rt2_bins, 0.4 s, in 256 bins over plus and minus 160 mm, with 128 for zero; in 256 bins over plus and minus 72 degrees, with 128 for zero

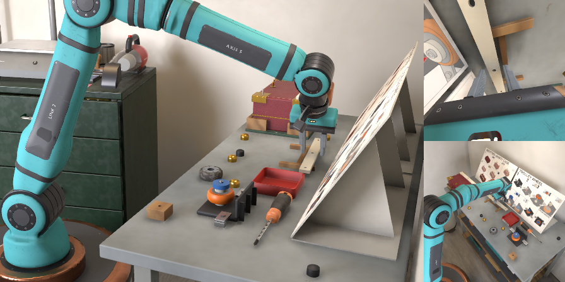R 617 503 832, -16 30 -94, -89 -45 0, 38. Camera 1404 -650 1329, -67 67 -33, 70 71 1

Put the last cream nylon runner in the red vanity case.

0 128 128 128 128 127 128 254
